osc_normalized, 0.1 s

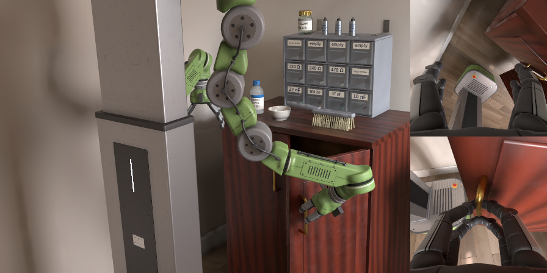R 288 -264 620, 13 73 -67, 99 -17 1, 0, tips 19 -5 145, 18 5 145, -18 6 145, -18 -4 145. L 442 289 797, 0 0 -100, 58 -82 0, 126, tips 18 74 147, 18 -74 147, -18 -74 147, -18 74 147. Camera -1045 -1058 1349, 71 64 -29, 66 -75 -5

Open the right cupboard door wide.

[-0.018, -0.108, 0.000, -0.004, -0.003, -0.009, 1.00, -0.003, 0.006, -0.003, 0.000, -0.006, -0.006, 0.000, 0.000, 0.000, 0.000, 0.006, -0.007, 0.000, -0.002, 0.001, 0.000, 0.000, 0.000, -1.00, 0.000, 0.000, 0.000, 0.000, 0.000, 0.000, 0.000, 0.000, 0.000, 0.000, 0.000, 0.000]
